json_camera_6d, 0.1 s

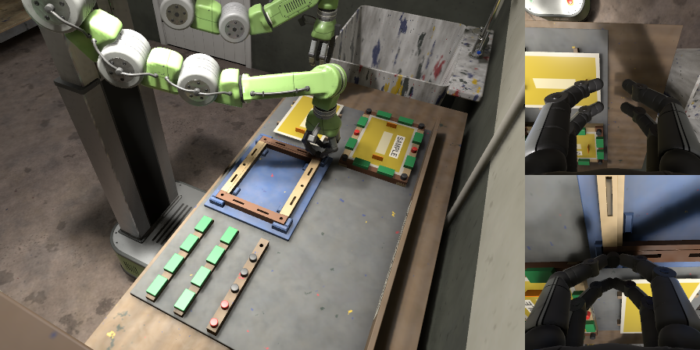R 173 -77 1113, 7 59 80, -89 -33 31, 10, tips 18 -11 144, 18 14 145, -18 4 144, -18 -4 144. L 198 -387 1285, 0 69 72, 45 -64 62, 24, tips 18 20 146, 18 -20 147, -18 -20 147, -18 20 147. Base. Camera 813, 0 -69 -72
{"right": {"position": [0.173, -0.077, 1.113], "rotation": [-0.447, 0.736, -0.509, -0.892, -0.325, 0.314], "gripper": 0.010, "thumb": [0.018, -0.011, 0.144], "index": [0.018, 0.014, 0.145], "middle": [-0.018, 0.004, 0.144], "ring": [-0.018, -0.004, 0.144]}, "left": {"position": [0.198, -0.387, 1.285], "rotation": [-0.892, -0.330, 0.309, 0.452, -0.644, 0.616], "gripper": 0.024, "thumb": [0.018, 0.020, 0.146], "index": [0.018, -0.020, 0.147], "middle": [-0.018, -0.020, 0.147], "ring": [-0.018, 0.020, 0.147]}, "base": [0.000, 0.000, 0.000]}

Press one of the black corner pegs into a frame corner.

{"right": {"position": [0.167, -0.064, 1.126], "rotation": [-0.448, 0.735, -0.509, -0.892, -0.330, 0.310], "gripper": 0.000, "thumb": [0.018, 0.027, 0.116], "index": [0.017, -0.040, 0.093], "middle": [-0.018, -0.044, 0.092], "ring": [-0.018, 0.045, 0.092]}, "left": {"position": [0.198, -0.387, 1.285], "rotation": [-0.892, -0.330, 0.309, 0.453, -0.645, 0.616], "gripper": 0.024, "thumb": [0.018, 0.020, 0.147], "index": [0.018, -0.020, 0.147], "middle": [-0.018, -0.020, 0.147], "ring": [-0.018, 0.020, 0.147]}, "base": [0.000, 0.000, 0.000]}
